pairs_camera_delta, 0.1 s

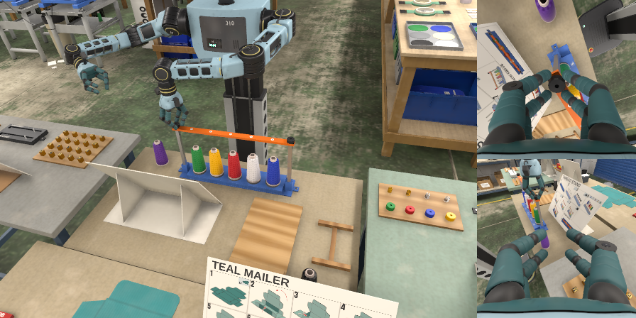R -577 -305 1407, 67 69 -27, -71 48 -51, 28, tips 18 -22 131, 19 22 131, -19 22 131, -19 -22 131. L -244 -140 1303, 7 76 64, 71 -49 51, 15, tips 18 16 131, 19 -15 131, -19 -15 131, -19 15 131. Base. Camera 968, -7 -77 -64

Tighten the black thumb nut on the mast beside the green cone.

R: position x=+0 y=+0 z=+0 grip=-1 index index_x=+0 index_y=+0 index_z=+0 middle middle_x=+0 middle_y=+1 middle_z=+0 ring ring_x=+0 ring_y=+0 ring_z=+0 | L: position x=+0 y=+1 z=+0 rotation rx=-2.3 ry=-26.6 rz=-22.3 grip=-1 thumb thumb_x=+1 thumb_y=-1 thumb_z=+0 index index_x=+0 index_y=+0 index_z=+0 middle middle_x=+0 middle_y=+0 middle_z=+0 ring ring_x=+0 ring_y=+0 ring_z=+0 | base forward=+0 left=+0 turn_left=+0.0
